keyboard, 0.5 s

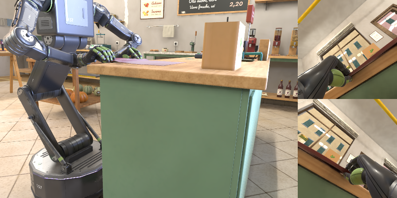R -175 61 1031, 80 42 -44, 35 -91 -22, 0, tips 17 47 123, 20 63 124, 3 53 127, -13 53 122, -28 54 110. L -59 62 1259, 79 42 -44, -36 91 21, 0, tips 15 -38 126, 21 -50 126, 4 -51 126, -12 -47 122, -28 -49 109. Camera 948, 1 23 97, 100 -2 0

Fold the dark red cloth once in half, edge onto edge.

R> a3 r29 w2 i7 j12 index 0 -1 -1 L> a1 r31 s1 i7 q1 j12
